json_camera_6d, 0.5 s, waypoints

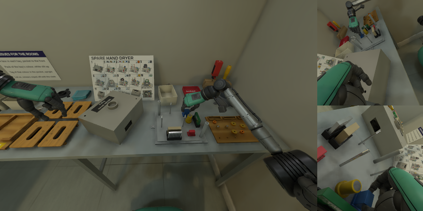R 164 30 612, -4 53 85, -100 0 -5, 12, tips 14 28 123, 15 66 125, 6 45 63, -10 43 57, -22 42 52. L -379 37 385, 0 75 66, -95 20 -23, 26, tips 15 -19 124, 15 -75 125, 7 -43 74, -10 -40 66, -21 -39 59. Base. Camera 479, 0 -75 -66
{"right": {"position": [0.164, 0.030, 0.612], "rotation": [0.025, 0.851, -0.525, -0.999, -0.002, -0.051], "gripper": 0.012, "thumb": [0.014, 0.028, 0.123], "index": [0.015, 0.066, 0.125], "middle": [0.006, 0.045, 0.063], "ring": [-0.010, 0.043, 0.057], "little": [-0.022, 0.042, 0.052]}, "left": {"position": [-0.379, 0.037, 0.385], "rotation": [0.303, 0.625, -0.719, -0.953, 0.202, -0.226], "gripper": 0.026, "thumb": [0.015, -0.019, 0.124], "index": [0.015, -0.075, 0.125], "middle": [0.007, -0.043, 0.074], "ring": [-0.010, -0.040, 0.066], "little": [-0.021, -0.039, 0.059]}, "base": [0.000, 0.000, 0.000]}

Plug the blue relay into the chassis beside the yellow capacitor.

{"right": {"position": [0.168, 0.047, 0.626], "rotation": [0.026, 0.850, -0.526, -0.999, 0.002, -0.046], "gripper": 0.000, "thumb": [0.021, 0.071, 0.102], "index": [0.024, 0.023, 0.100], "middle": [0.006, 0.044, 0.063], "ring": [-0.010, 0.043, 0.056], "little": [-0.022, 0.042, 0.051]}, "left": {"position": [-0.378, 0.037, 0.386], "rotation": [0.303, 0.624, -0.720, -0.953, 0.201, -0.227], "gripper": 0.026, "thumb": [0.015, -0.019, 0.124], "index": [0.015, -0.075, 0.125], "middle": [0.007, -0.044, 0.073], "ring": [-0.010, -0.040, 0.065], "little": [-0.021, -0.039, 0.059]}, "base": [0.000, 0.000, 0.000]}
